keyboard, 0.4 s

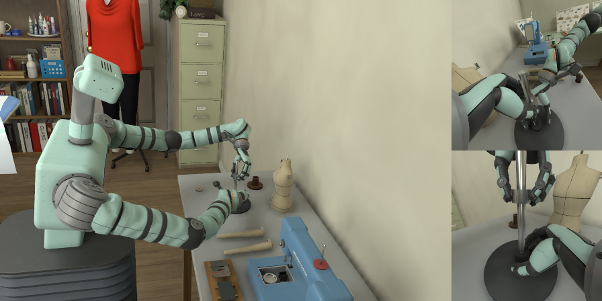R 83 832 1289, -26 70 67, 88 -11 46, 44, tips 13 10 105, 18 69 105, 4 65 105. L 82 729 1294, -39 84 -37, -68 1 73, 20, tips 14 -23 104, 18 -55 105, 3 -55 105. Base. Camera 860, 2 43 90, 100 -6 0

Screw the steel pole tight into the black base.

R> a1 r1 middle 0 3 0 L> w1 x14 thumb -1 4 2 index 0 -2 1 middle 0 -2 1
